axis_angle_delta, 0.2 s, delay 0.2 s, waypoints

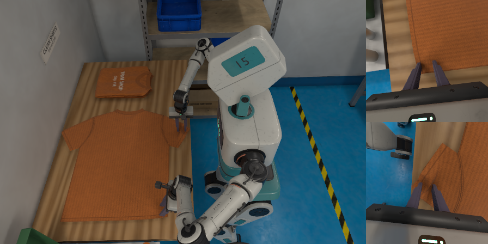R 310 -282 774, 0 0 -100, 100 1 0, 30. L 400 200 778, 38 1 -93, 0 -100 -1, 36. Base. Camera 283 761 2071, 1 -64 -76, -100 1 -2

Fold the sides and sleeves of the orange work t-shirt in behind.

right position: 0.6 0.0 -0.2; rotation: 0.98 -0.17 0.13 0.5; gripper: 2.0
left position: 0.0 -0.6 -0.2; rotation: -0.84 0.54 0.08 0.8; gripper: 1.8
base: 0.0 0.0 0.0
